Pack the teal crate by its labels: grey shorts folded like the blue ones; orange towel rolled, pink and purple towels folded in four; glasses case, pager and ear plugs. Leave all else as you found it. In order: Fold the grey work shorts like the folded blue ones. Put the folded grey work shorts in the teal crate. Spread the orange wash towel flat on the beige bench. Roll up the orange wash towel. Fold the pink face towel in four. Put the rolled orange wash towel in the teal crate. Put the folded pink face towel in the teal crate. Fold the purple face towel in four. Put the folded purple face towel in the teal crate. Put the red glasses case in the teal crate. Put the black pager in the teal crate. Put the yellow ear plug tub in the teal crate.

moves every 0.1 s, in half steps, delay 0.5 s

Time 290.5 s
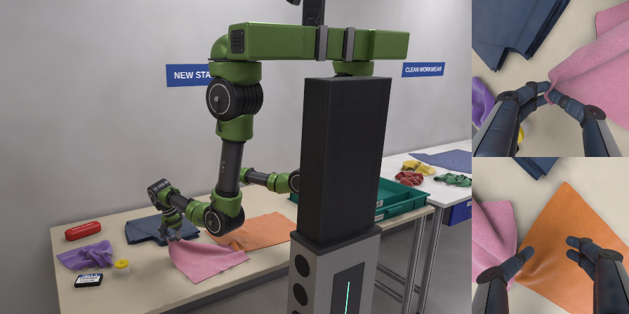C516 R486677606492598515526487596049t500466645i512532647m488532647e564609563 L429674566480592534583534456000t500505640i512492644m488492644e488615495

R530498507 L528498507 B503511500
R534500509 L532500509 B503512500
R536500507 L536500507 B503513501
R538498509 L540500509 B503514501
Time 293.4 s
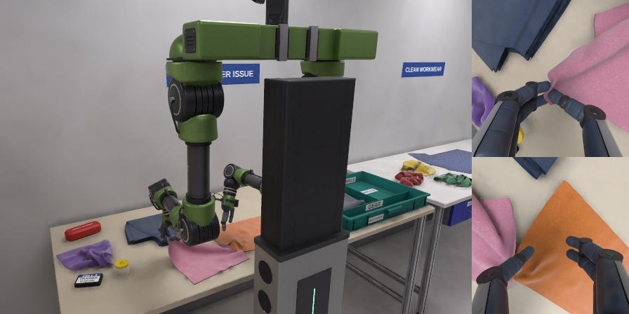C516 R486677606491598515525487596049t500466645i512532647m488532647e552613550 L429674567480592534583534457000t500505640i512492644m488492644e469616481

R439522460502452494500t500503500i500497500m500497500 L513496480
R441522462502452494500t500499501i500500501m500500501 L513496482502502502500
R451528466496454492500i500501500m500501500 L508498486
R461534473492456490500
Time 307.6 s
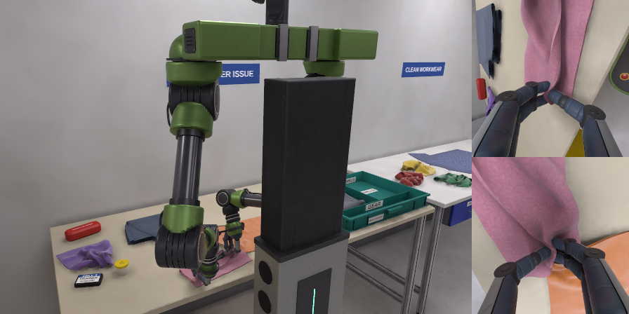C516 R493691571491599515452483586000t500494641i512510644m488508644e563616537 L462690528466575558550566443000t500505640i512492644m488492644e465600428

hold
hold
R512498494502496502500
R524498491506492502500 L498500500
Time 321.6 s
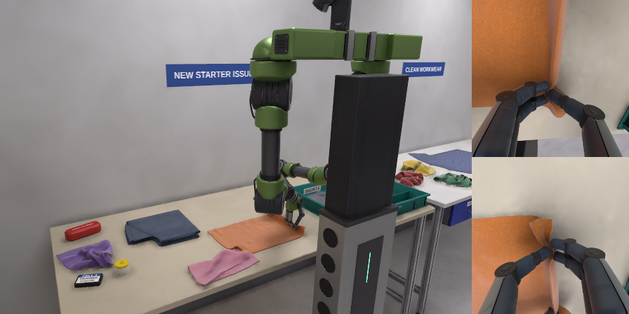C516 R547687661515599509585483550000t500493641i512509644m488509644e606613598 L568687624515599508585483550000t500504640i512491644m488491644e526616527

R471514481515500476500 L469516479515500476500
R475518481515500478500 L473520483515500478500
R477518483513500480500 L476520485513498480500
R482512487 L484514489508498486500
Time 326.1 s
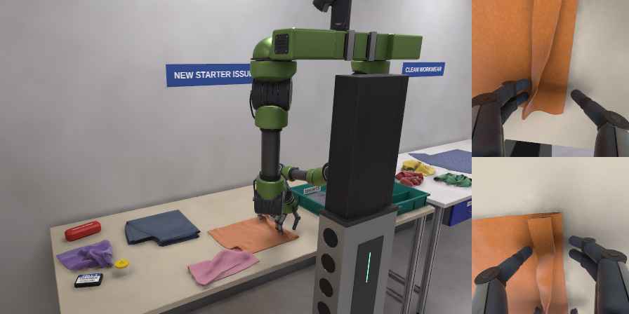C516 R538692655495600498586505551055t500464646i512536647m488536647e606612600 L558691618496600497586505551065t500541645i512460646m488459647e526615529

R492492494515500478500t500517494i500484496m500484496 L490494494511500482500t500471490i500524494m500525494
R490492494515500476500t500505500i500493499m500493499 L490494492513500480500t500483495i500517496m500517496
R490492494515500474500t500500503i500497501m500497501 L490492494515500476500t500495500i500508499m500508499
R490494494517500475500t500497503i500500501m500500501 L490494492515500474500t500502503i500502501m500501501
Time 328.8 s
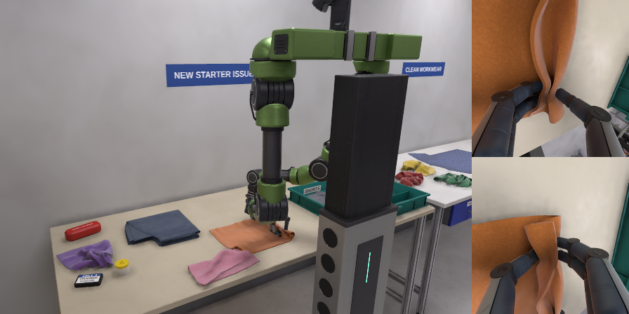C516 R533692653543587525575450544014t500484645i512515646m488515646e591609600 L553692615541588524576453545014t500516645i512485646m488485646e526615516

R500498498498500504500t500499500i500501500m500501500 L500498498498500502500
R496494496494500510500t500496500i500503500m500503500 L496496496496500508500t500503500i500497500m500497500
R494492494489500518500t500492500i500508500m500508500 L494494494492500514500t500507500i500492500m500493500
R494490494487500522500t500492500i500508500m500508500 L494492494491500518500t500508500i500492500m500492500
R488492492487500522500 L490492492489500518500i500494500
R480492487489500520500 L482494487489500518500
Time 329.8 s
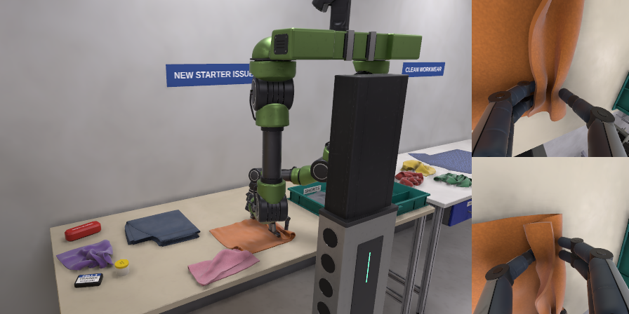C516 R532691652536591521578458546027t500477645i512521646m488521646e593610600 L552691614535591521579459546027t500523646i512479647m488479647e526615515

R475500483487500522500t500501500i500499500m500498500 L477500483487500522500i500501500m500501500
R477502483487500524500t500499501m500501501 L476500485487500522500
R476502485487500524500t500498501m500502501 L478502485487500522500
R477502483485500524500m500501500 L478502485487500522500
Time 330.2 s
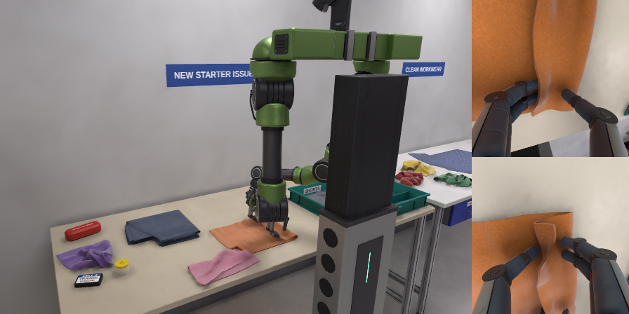C516 R528691649526595516582469548032t500475645i512524646m488524646e595610600 L548690612526595515582470548032t500525646i512476647m488476647e526615514

R478500485487500522500 L480500487487500522500
R480500485487500520500 L482500489489500520500
R482500487489500520500i500501500 L484500489489500518500
R482500487489500518500m500501500 L484500489491500518500
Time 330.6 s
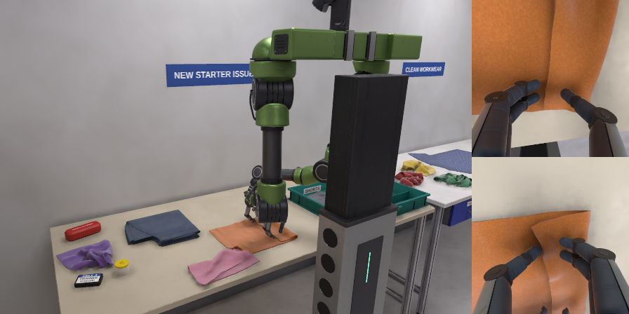C516 R522691646514599508585484550029t500476645i512522646m488523647e596610600 L543691609513599508585485550031t500525645i512477647m488477647e526615513

R494492496494500514500t500493500i500508500m500508500 L498492496494500514500t500507500i500493500m500493500
R516478507498500506500 L518478509498500506500
R535464519500500500500t500493500i500507500m500507500 L537464519500500500500t500507500i500493500m500493500
R547456524502500496500t500490500i500509500m500509500 L547456526502500496500t500509500i500490500m500490500
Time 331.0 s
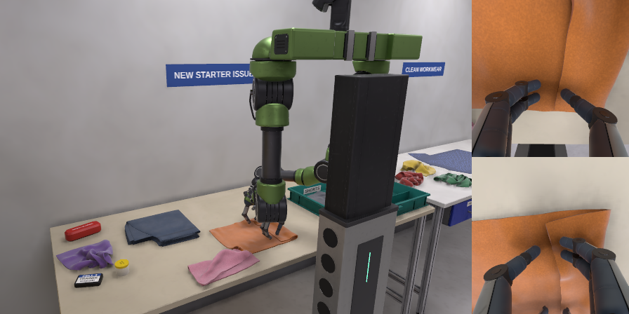C516 R519691644503600502586496551030t500476645i512523646m488523646e597610600 L540691607503600502586496551031t500525645i512477647m488477647e526615514

R551452528502500494500t500493500m500507500 L551452528502500494500t500506500i500493500m500493500
R553452528504500492500t500487500i500513500m500512500 L551452530504500492500t500512500i500487500m500487500
R545460523t500491500 L543460523
R528474515i500507500m500507500 L530474515
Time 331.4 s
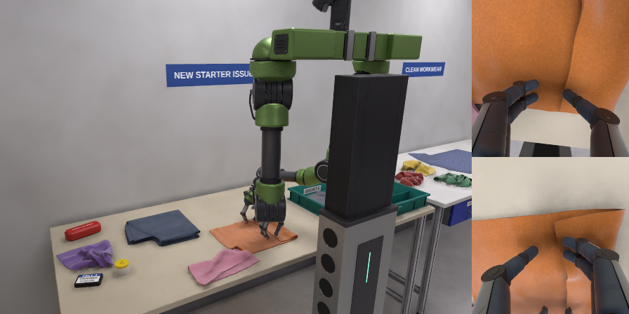C516 R517690643496600498586505551040t500471645i512528646m488528647e598611600 L538690607496600498586505551040t500529646i512472647m488472647e525615515

R514488506 Lt500503500
hold
hold
hold
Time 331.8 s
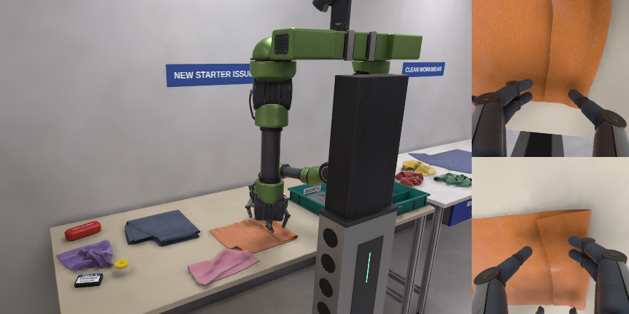C516 R526682648498600499586502551064t500459646i512540646m488540647e603612598 L547682612499600499586502551063t500541646i512460647m488460647e525615518

hold
hold
hold
R500498498
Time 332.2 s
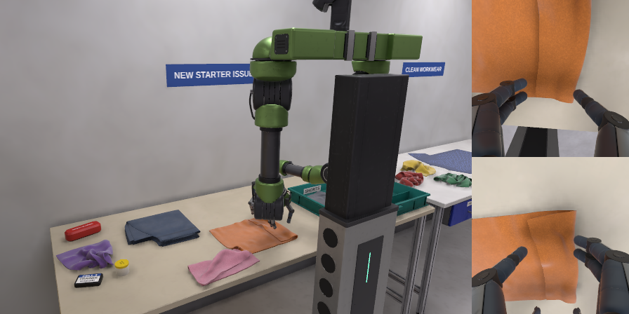C516 R528680650499600500586501551072t500455646i512544646m488544647e604613598 L550680613500600500586500551072t500545646i512456647m488456647e525615519

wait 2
R506516502t500492500i500508500m500508500 L510518502t500509500i500491500m500491500
R514534506502500498500t500496500i500504500m500504500 L518536509502500498500t500504500i500496500m500496500
R520550509t500489500i500511500m500511500 L526550513t500511500i500489500m500489500
R522552511t500484500i500516500m500516500 L526552515t500515500i500485500m500485500
R516546507t500480500i500519500m500519500 L520546511
R510538504i500514500m500514500 L512538506502500498500
R504532500 L506532500m500497499
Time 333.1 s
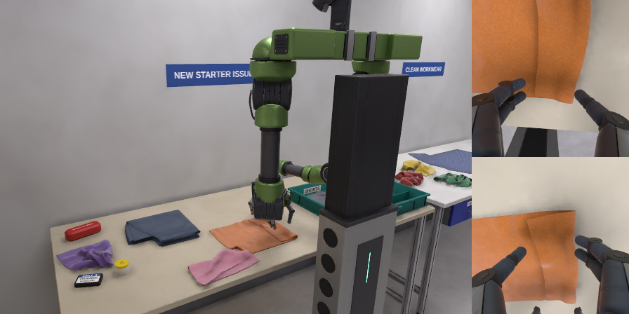C516 R529681650500600500586500551080t500451646i512548647m488548647e604612598 L550681614500600500586500551081t500549646i512452647m488452647e525615519

R502528498t500501500i500501500m500501500 L502528498t500497500i500502500m500502500
R504518500t500505501i500496501m500496501 L504520500t500498500i500502500m500501500
R508510502t500503500i500497500m500498500 L508510502i500502500m500502500
R510504504500500498500t500504499i500496499m500497499 L510504504t500496500i500504500m500504500
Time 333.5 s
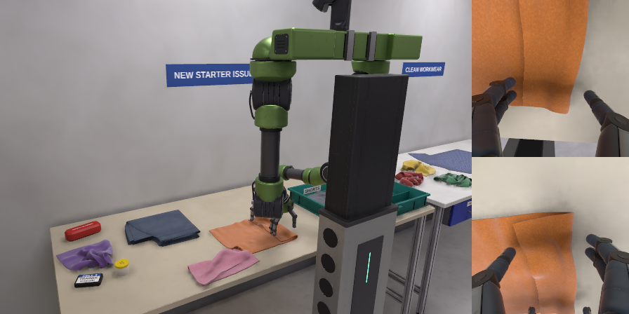C516 R531689652501600500586499551116t500433646i512566647m488566647e604612599 L554689616501600500586499551109t500564646i512437647m488437647e525616523

R512500504t500507499i500493499m500493499 L510500504m500508500
R512498506t500501500i500499500m500500499 L510498504i500504500m500504500
R512498506t500504501i500497501m500497501 L512498504t500493500i500508500m500507500
R512500506t500505500i500495500m500495500 L512500504500500498500t500492500i500504500m500505500
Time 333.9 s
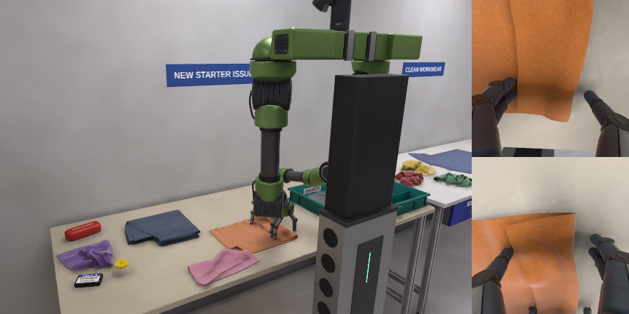C516 R532694652501600501586499551117t500433646i512567647m488567647e603612600 L555694616501600501586498551108t500563646i512438647m488438647e525616525

R512500504t500509500i500489500m500488500 L512500504i500508500m500508500
R512500504t500511500i500489500m500489500 L510500502i500505500m500505500
R512498504502500500500t500512500i500489500m500489500 L510500504t500493500i500508500m500508500
R512498504t500501500i500499500m500499500 L510500504t500500499i500501500m500501500
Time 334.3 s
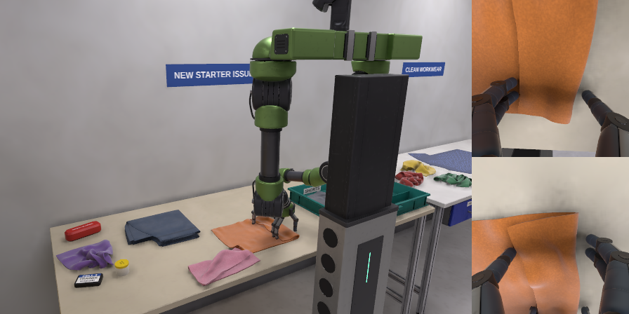C516 R534694653501600500586499551111t500436645i512563647m488564647e603612600 L556694617501600501586498551100t500559646i512442647m488442647e525616525

R512498504t500503500i500498500m500497500 L512500504t500497500i500503500m500503500
R512500506t500503500i500498500m500497500 L512498504t500497500i500503500m500504500
R512500506500500498500 L512498504m500504500
R512500506i500497500 L510500504502500498500i500503500m500504500
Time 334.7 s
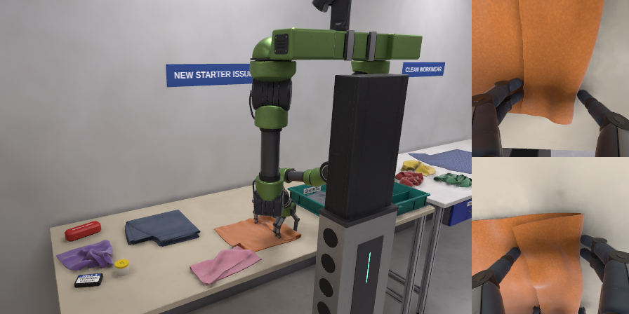C516 R535694654501600500586499551090t500446646i512552647m488553647e604612600 L558694618502600501586498551086t500551646i512449647m488449647e526616527

R512498504t500503500i500497500m500497500 L510500504t500497500i500504500m500504500
R512498504502500498500t500503500 L510500504
R512500504t500504500i500497500m500497500 L512500504t500497499i500504500m500504500
R512500504i500497500 L512500504t500497499i500504500m500504500
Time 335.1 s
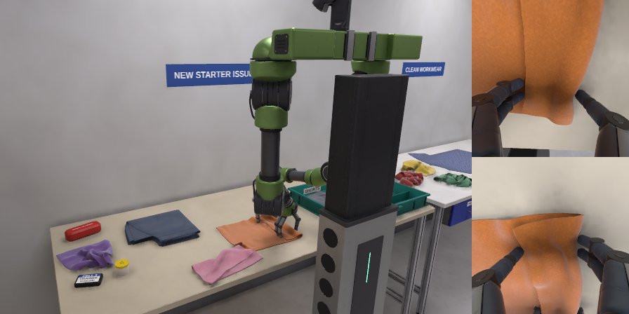C516 R537694655501600501586498551082t500450646i512549647m488548647e604612600 L559694619502600501586498551078t500547646i512452647m488452646e526616528

R512500504t500504500i500497500m500497500 L510500504502500498500t500497500m500504500
R514500504502500498500i500497500m500497500 L510500504t500497500i500504500m500505500
R512500504t500504500m500497500 L510500504t500497500i500504500
R510500504i500497500m500497500 Lt500497500i500504500m500504500
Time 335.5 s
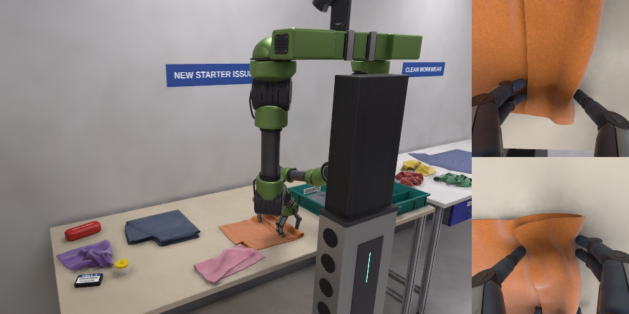C516 R539694656502600501586497551076t500452645i512546647m488546647e605612600 L561694620503600501586497551072t500544646i512455646m488455646e526615529

Rt500504500m500497500 L504500500500500498500t500497500i500504500m500504500
R502500500500500498500i500497500m500497500 Li500504500m500504500
Rt500504500i500497500m500497500 Lt500497500m500504500
Ri500497500 Li500503500m500504500
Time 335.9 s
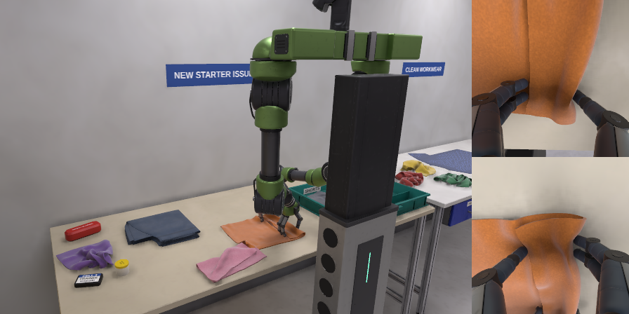C516 R541694657503600502586497551070t500456645i512543647m488542647e606612600 L563694621503600502586496551064t500540645i512459646m488459646e526615530

Rt500504500i500497500m500497500 Lt500497500i500503500m500504500
Rt500504500i500497500 Li500504500m500504500
R504498500t500512498i500491498m500491498 L504498500t500489498i500510499m500510499
R506496502500500502500t500524494i500481496m500481496 L508496502500500502500t500478494i500519497m500519497
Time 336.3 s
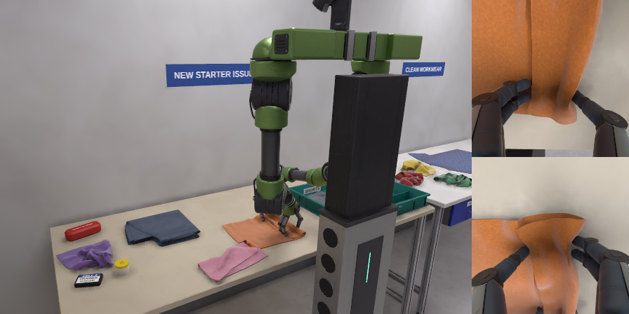C516 R542694658503600502586496551064t500459645i512540647m488539647e606612600 L563694621504600502586496551059t500537645i512462646m488461646e527615530

R510492504498500504500t500519495i500485497m500485497 L510492504t500483495i500514497m500515497
R510490504t500501500i500499500m500499500 L512492504498500504500t500501500i500501500m500501500
R510490504498500504500t500484504i500512502m500512502 L512490504498500504500t500516504i500488502m500488502
R512492504498500504500t500472504i500524502m500524502 L512490504498500506500t500528504i500477502m500477502
R508482502498500504500t500489502i500509501m500509501 L508480502498500504500t500511502i500491501m500492501
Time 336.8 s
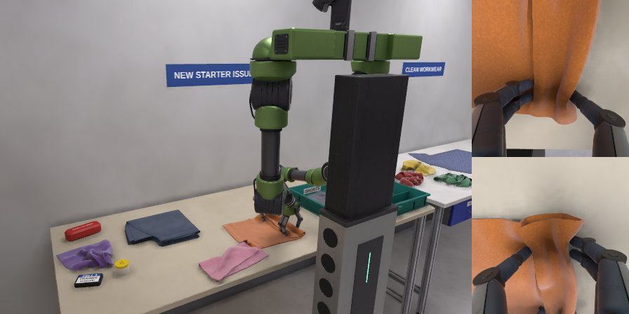C516 R542694658504600502586496551055t500464645i512535647m488536647e605612600 L563694621504600502586496551050t500533645i512466646m488466646e527615530

R500464498t500490500i500510500m500510500 L500464500t500511500i500490500m500490500
R492446494t500501500i500499500m500499500 L494448496t500499500i500500501m500501500
R490436492 L490438492i500500501
R490444492 L490446492t500498500i500502500m500502500
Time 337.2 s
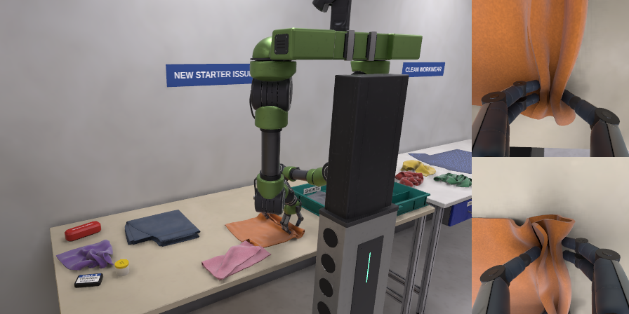C516 R543693659501600501586498551044t500469644i512531646m488531646e607613600 L565693622502600501586498551042t500529644i512470646m488470646e527615532

R494464494 L494464494
hold
hold
L500498498
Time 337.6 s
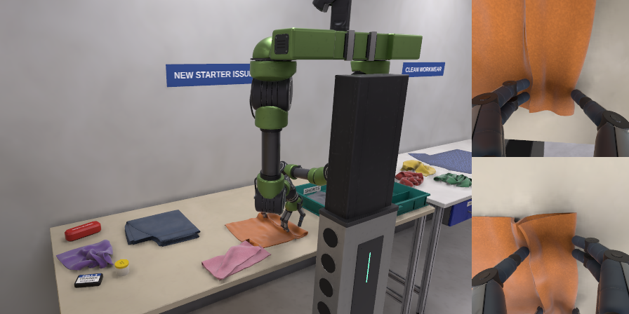C516 R543687659500600500586500551066t500458645i512541646m488541646e608613598 L565687622500600500586500551064t500541645i512460647m488460647e527615531

hold
R498500496t500504500i500496500m500496500 L498502496t500496500i500504500m500504500
R484514487504500494500t500512500i500488500m500488500 L488516490504500494500t500489500i500511500m500511500
R471532479508500486500t500508499i500494500m500494500 L477532483508500486500t500493499i500506499m500506499
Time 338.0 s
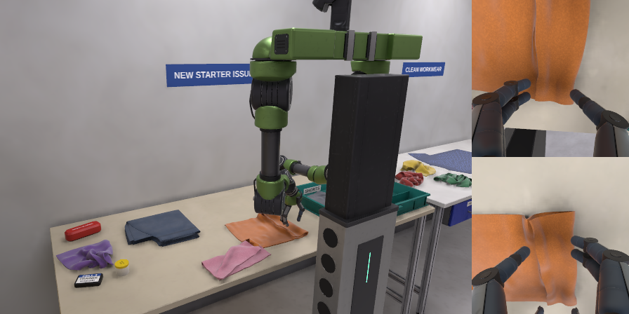C516 R542681658500600500586500551063t500459645i512540646m488540646e608613598 L564681622500600500586500551061t500539645i512462647m488461647e527615530

R457546473513500480500t500502500i500498500m500498500 L467546479513500480500t500498500i500502500m500502500
R455548473515500478500t500506500i500493500m500493500 L463548477513500478500t500493500i500507500m500507500
R465534479511500484500t500511500i500488500m500488500 L473536483511500482500t500489500i500511500m500511500
Rt500512500i500488500m500488500 L484520489t500489500i500512500m500512500
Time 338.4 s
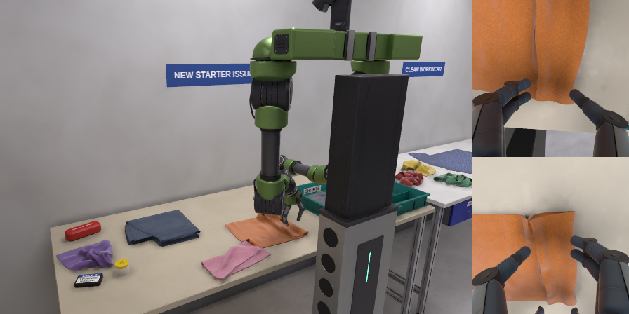C516 R542681658500600500586500551059t500461645i512538646m488538646e608613598 L564681622500600500586500551057t500538645i512464647m488463647e527615530

Rt500509500i500492500m500492500 Li500505500m500505500
Rt500513496i500489497m500489497 Lt500486495i500511497m500511497
Rt500502500i500497500m500497500 Lt500498500i500503500m500503500
Rt500507498i500494499m500494499 Lt500494498i500506498m500506498
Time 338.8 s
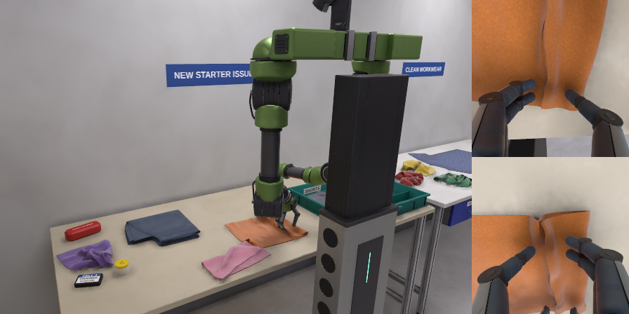C516 R536688654511599506585488551042t500470645i512529647m488529647e604612598 L559688619511599506586488550041t500529645i512472647m488471647e525616524

Rt500515494i500488496m500488496 Lt500485494i500513496m500513496
Rt500503499i500497499m500497499 Lt500498500i500502500m500502500
Rt500493503i500504502m500504502 Lt500492497i500507498m500507498
Rt500489505i500507503m500507503 Lt500511505i500493503m500493503
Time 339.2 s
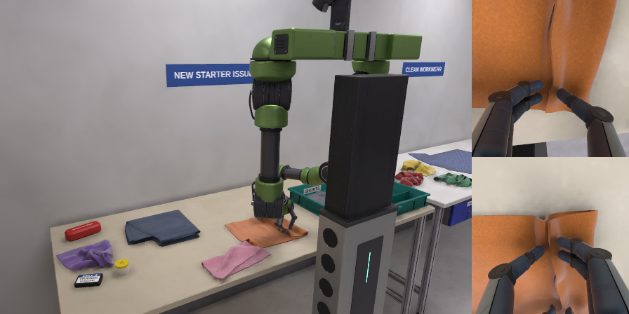C516 R534690653513599508585485550013t500485643i512516645m488516645e602612599 L558690618514599508585484550013t500514643i512484645m488484645e525616522

Rt500493503m500504502
Rt500498501i500502501
hold
R502502498502500498500t500499500i500501500m500501500 L502502498500500502500t500502501i500498501m500498501
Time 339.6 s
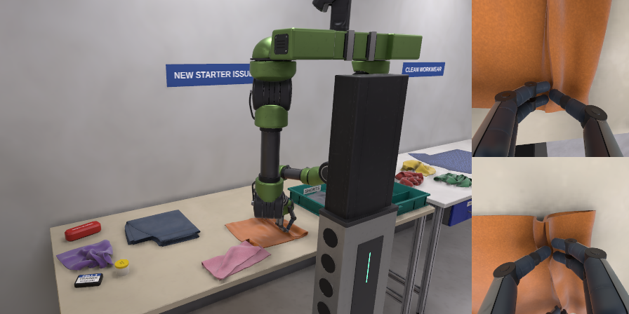C516 R534690653513599508585485550003t500491642i512511644m488511644e602612599 L558690618514599508585484550001t500508641i512490644m488490644e525616522

R502518498504500494500 L504516500496500508500
R502530498504500492500t500496500i500504500m500505500 L506528500494500512500t500505500i500494500m500494500
R506526502500500498500t500494500i500506500m500507500 L508526504494500512500t500505500i500494500
R512516506496500506500t500496500i500504500m500504500 L512516504i500496500m500496500
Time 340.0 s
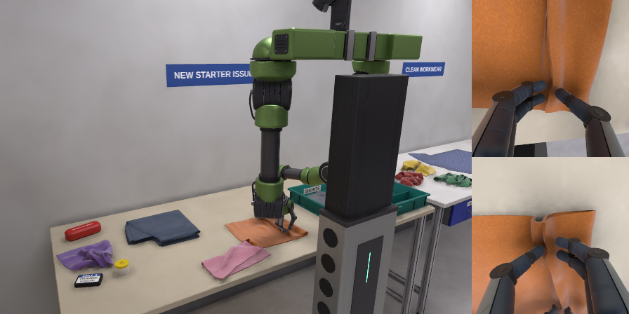C516 R534690653513599508585485550017t500482646i512517647m488516647e602612599 L558690618514599508585484550015t500517645i512485646m488485646e525616522

R516506507494500512500t500490500i500508500m500508500 L514506506498500506500t500508500i500493500m500493500
R520504507494500512500t500492500i500504500m500504500 L514502504498500504500t500506500i500495500m500495500
R520504507496500510500t500484500i500512500m500511500 L516502507498500504500t500514500i500487500m500487500
R520502509496500508500t500490501i500506500m500504500 L518500507t500508500i500492500m500492500
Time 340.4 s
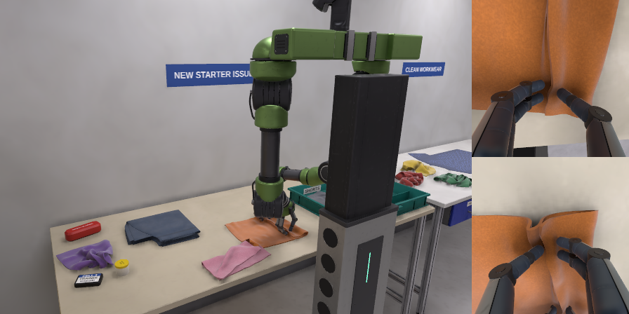C516 R535693654516598509585482550023t500480646i512520647m488520647e601612600 L558693618509599505586490550024t500521646i512480647m488480646e525616525

R520502507496500506500t500483500i500515499m500512500 L518500509498500502500t500515499i500484499m500484500
R518502509496500506500t500488500i500510499m500508500 L516500509t500509499i500489500m500489500
R518502507t500481499i500517499m500517499 L516500507498500502500t500516499i500482499m500482499
R518502507498500504500t500488499i500511499m500513499 L516500507i500487499
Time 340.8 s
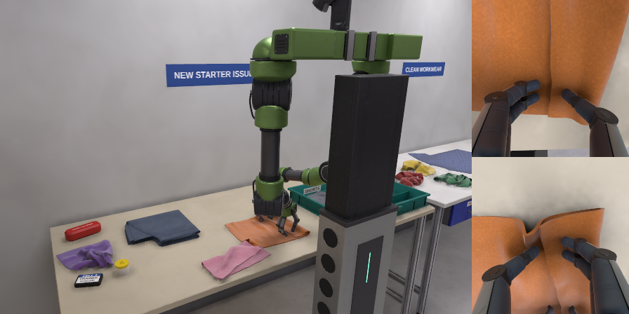C516 R537694655509599506585489551038t500472645i512526647m488527647e603612600 L560694619506600504586493550038t500528646i512474646m488474646e526616527

R518500507t500482499i500518499m500520499 L516500507t500518498i500481498m500480498
R516500507t500482498i500518498m500519498 L514500506t500509500i500484499m500483499
Rt500485499i500515499m500516499 Lt500501501m500487499
Rt500492499i500502500m500507499 Lt500495502m500494500
